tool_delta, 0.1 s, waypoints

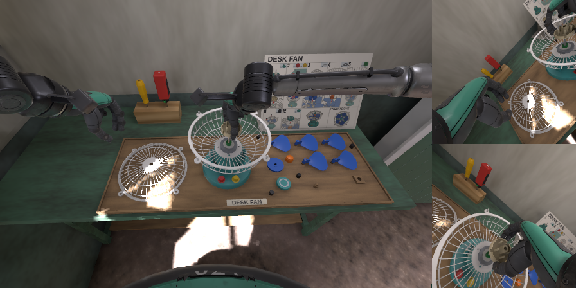R 42 379 387, 0 100 1, -13 -1 99, 55, tips 15 10 124, 23 79 126, 7 80 126, -10 42 59, -21 40 53. L -253 336 322, 0 100 0, -22 0 -98, 23, tips 15 -28 124, 24 -66 125, 7 -65 126, -10 -40 66, -21 -39 60. Base. Head 0 49. Camera 1426, 0 77 64, 100 0 0

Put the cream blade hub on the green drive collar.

R504496508500500500486t500506501i500498500m500497500r500499500l500500500 L500500500500500499499t500500500m500500500r500499500l500500499 B500500500 E501497
